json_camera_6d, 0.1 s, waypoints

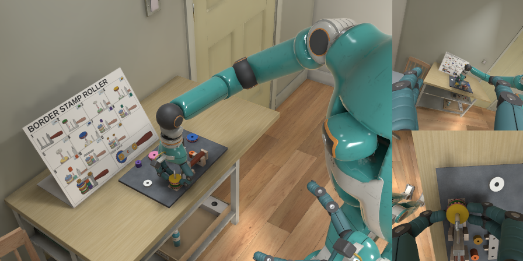R -62 148 1370, 3 79 61, -81 -34 48, 34, tips 0 -27 129, 12 23 131, -12 24 131. L 155 154 762, -68 -36 63, 61 -76 22, 126, tips 0 75 145, 12 -74 147, -12 -74 147. Base. Camera 993, -5 -78 -62
{"right": {"position": [-0.062, 0.148, 1.370], "rotation": [-0.584, 0.514, -0.628, -0.811, -0.338, 0.478], "gripper": 0.034, "thumb": [0.000, -0.027, 0.129], "index": [0.012, 0.023, 0.131], "middle": [-0.012, 0.024, 0.131]}, "left": {"position": [0.155, 0.154, 0.762], "rotation": [-0.398, -0.538, -0.743, 0.611, -0.760, 0.223], "gripper": 0.126, "thumb": [0.000, 0.075, 0.145], "index": [0.012, -0.074, 0.147], "middle": [-0.012, -0.074, 0.147]}, "base": [0.000, 0.000, 0.000]}

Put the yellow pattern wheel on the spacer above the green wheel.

{"right": {"position": [-0.062, 0.149, 1.371], "rotation": [-0.584, 0.514, -0.628, -0.811, -0.338, 0.478], "gripper": 0.041, "thumb": [0.000, -0.031, 0.130], "index": [0.012, 0.027, 0.131], "middle": [-0.012, 0.028, 0.131]}, "left": {"position": [0.155, 0.153, 0.762], "rotation": [-0.399, -0.535, -0.745, 0.608, -0.762, 0.221], "gripper": 0.126, "thumb": [0.000, 0.075, 0.145], "index": [0.012, -0.074, 0.147], "middle": [-0.012, -0.074, 0.147]}, "base": [0.000, 0.000, 0.000]}
